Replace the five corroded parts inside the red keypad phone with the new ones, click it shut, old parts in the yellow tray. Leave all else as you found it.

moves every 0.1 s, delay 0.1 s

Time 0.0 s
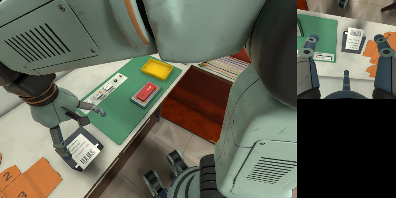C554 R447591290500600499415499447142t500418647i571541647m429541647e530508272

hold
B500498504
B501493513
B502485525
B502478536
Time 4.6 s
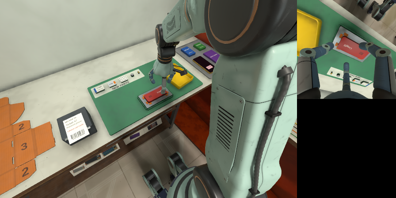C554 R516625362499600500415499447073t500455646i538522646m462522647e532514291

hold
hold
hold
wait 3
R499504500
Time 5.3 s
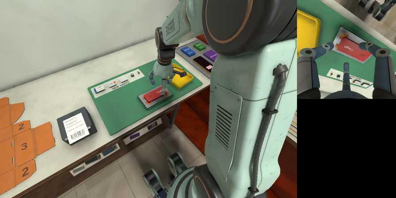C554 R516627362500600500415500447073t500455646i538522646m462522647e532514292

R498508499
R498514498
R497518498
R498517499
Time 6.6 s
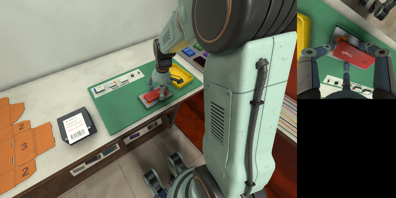C554 R515636361500600500415500447063t500461647i534520647m466519647e530517297

Rt500503499i495497498m505497498
Rt500510496i487492495m512493495
Rt500516495i479488492m520489492
Rt500516495i480489493m518490493
R500498500
R500496500
R500495500
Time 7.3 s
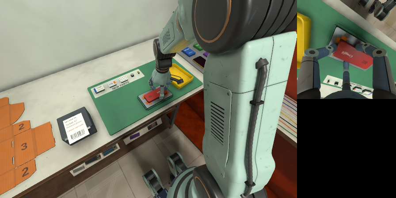C554 R515636361500600500415500447054t500465646i531517646m470516646e530517297

R500496500
R500495500
R500496500
hold
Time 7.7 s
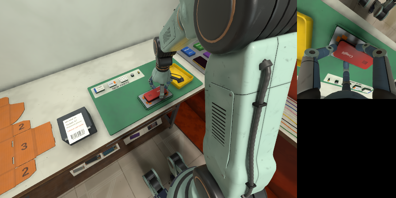C554 R515634361500600500415500447053t500465646i531517646m470516646e531516296

hold
R499496500
R497492500
R489492501m518492493
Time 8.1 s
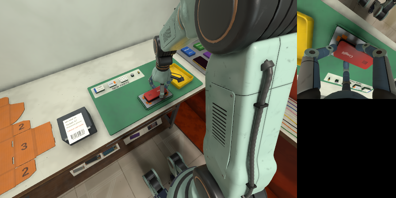C554 R515633361500600500415500447053t500465646i531517646m470516646e531516295

R479494503
R469497504
R462499504
R458500504
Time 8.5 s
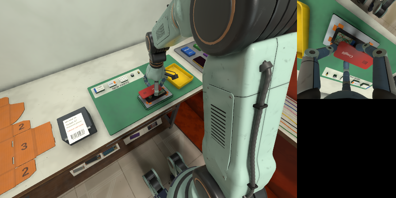C554 R506630362500600500415500447053t500465646i531517646m470516646e529517296

R457500504
R456501505
R458503505
R465511504
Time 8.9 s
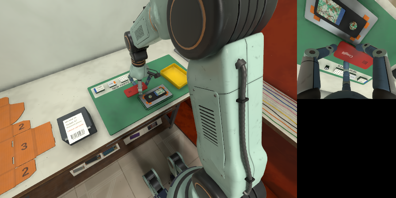C554 R487630364500600500415500447053t500465646i531517646m470516646e522521300

R475519502
R486520501
R495516501
R500510500
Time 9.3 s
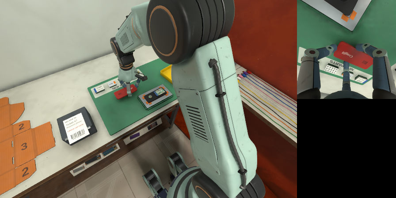C554 R475637365500600500415500447053t500465646i531517646m470516646e515527305

R501506500
hold
R500501500
hold
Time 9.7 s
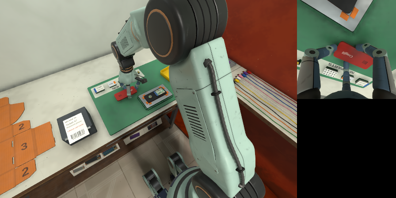C554 R475640365500600500415500447053t500465646i531517646m470516646e514528306

hold
Rt500513496i482489493m518492494
Rt500506500i489494498m510496499
Rt500487505i505503504m495505504
Rt500465504i523514504m475515504
Rt500460500i537523500m463522501
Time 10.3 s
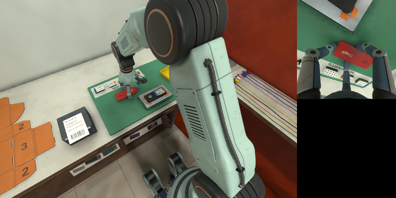C554 R475640365500600500415500447060t500460649i533518648m469518648e514528306

Rt500466497m466520499
Rt500483496i524514496m475514496
Rm486508495
Rt500497499m491505496
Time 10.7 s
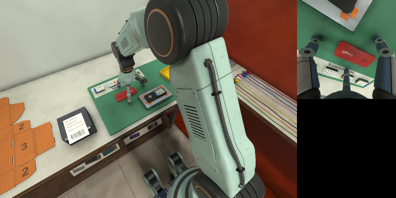C554 R475640365500600500415500447142t500420647i569540648m433539648e515528306

Rt500501500i498499499m499500498
R500499500t500517500i490494500m511494500
R500498500t500514500
R500495500t500510499i491495499m511494500
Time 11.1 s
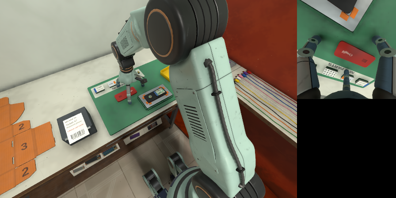C554 R475640365500600500415500447131t500428648i564537647m435538647e514528306

R500493500t500504499i491495499m510494500
R501490500t500503500i491495500m510494500
R501487500t500504500i490494500m511494500
R505486500t500505500i489494500m510494500
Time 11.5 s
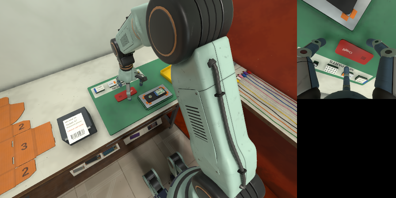C554 R475636365500600500415500447109t500436647i553531647m447531647e515527305

R509487499t500507500i490494500m510494500
R513491498t500508500i490494500m510494500
R515496499t500509500i490494496m510494496
R517498499t500509500i490494492m510494492
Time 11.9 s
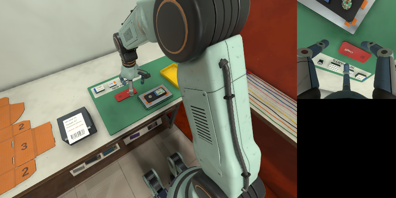C554 R480631365499600500415500447085t500444647i541524647m459524646e518524302

R518500498t500509500i488493487m512493487
R518500498t500509498i491495489m510494489
R518500499t500512492i496498494m504498494
R517500498t500512489i498499498m502499498
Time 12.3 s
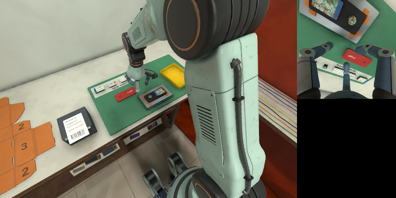C554 R488631364499600500415499447056t500455646i527516634m473516634e521521300

R518500498t500512488
R518500498t500512495i492495497m508495497
R517500499t500498504i499499500m501499500
R517500499t500498501
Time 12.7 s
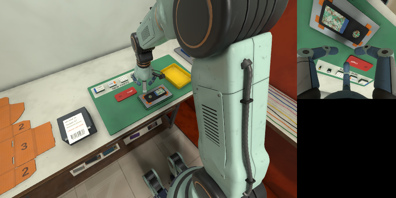C554 R496631363499600500415500447040t500471635i524514632m476514632e524519299

R517499499t500499497i503502501m497502501
R518500498t500507494i492495495m508496495
R518500498t500499499i501501500m499501500
R518500499t500500499
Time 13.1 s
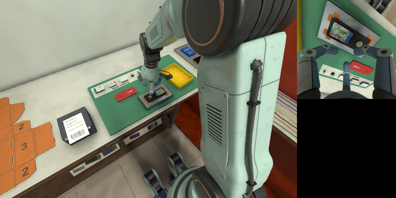C554 R503631363499600500415500447037t500471633i522512631m478513630e527518297

R518500498
R517500498t500501499
R516500498
R514500499
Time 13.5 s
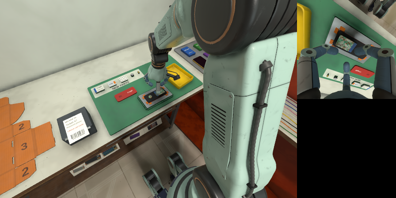C554 R511631362499600500415500447044t500470633i526515632m474515632e530516295

R511500500
R508501499
R505501499
hold
